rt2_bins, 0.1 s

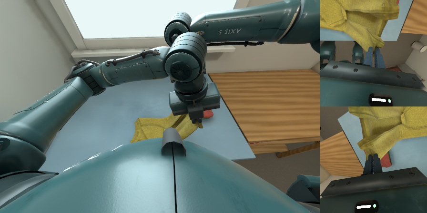R 422 -83 277, 2 -34 -94, -7 94 -34, 4. L 290 -92 276, 3 -34 -94, 6 -94 34, 8. Base. Head 5 52. Camera 104 6 565, 61 5 -79, 9 -100 0

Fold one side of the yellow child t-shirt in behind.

0 127 129 123 128 128 128 253 128 130 124 127 128 128 238 128 128 128 128 128
